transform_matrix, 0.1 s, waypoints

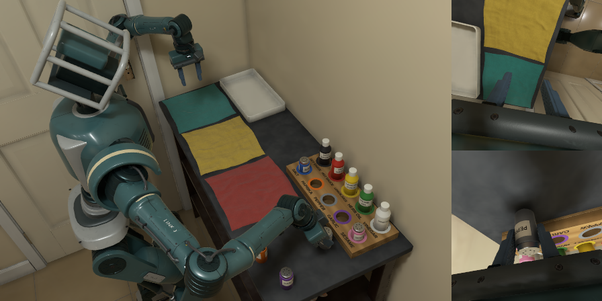R 520 -419 850, 49 -6 -87, 10 99 -1, 35. L 373 246 1056, 1 -1 -100, -100 -1 -1, 50. Base. Camera 89 -1001 1897, 21 69 -69, 92 -38 -11
right matrix: -0.864 0.104 0.492 0.520 0.085 0.995 -0.061 -0.419 -0.496 -0.011 -0.868 0.850; gripper: 0.035
left matrix: 0.007 -1.000 0.012 0.373 -1.000 -0.007 -0.006 0.246 0.006 -0.012 -1.000 1.056; gripper: 0.050
base: 0.000 0.000 0.000

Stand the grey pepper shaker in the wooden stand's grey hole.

right matrix: -0.864 0.105 0.492 0.520 0.089 0.995 -0.055 -0.419 -0.495 -0.003 -0.869 0.859; gripper: 0.031
left matrix: -0.009 -1.000 0.012 0.372 -1.000 0.009 -0.007 0.246 0.006 -0.012 -1.000 1.056
